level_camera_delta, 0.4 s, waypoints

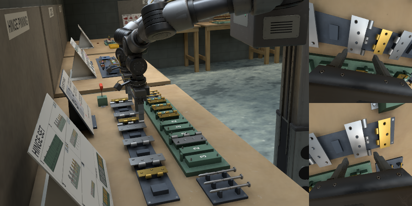R -155 447 1533, -1 100 10, -23 -10 97, 75. L -89 447 1249, -2 100 9, -23 -10 97, 75. Base. Camera 514, -2 31 95, 100 6 0

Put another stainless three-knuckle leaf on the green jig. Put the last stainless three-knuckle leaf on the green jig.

R461514503498500500500 L466513483498500500500 B500500500
